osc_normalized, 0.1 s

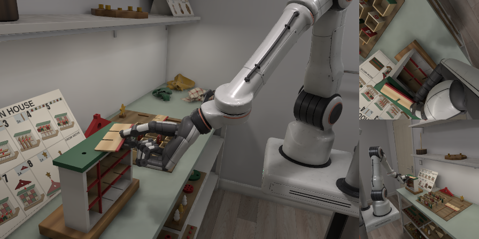R 551 368 1091, 97 24 0, 0 0 -100, 0, tips 21 52 177, 23 74 179, 9 62 105, -14 57 94, -30 55 84. Base. Camera 232 948 1427, 27 -88 -38, -94 -32 7

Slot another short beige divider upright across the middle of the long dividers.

[-0.004, 0.002, 0.006, 0.000, 0.000, 0.000, 1.00, 0.003, 0.022, -0.010, 0.007, -0.040, -0.008, 0.001, 0.004, -0.008, 0.001, 0.001, -0.008, -0.001, 0.003, -0.006, 0.000, 0.000, 0.000]
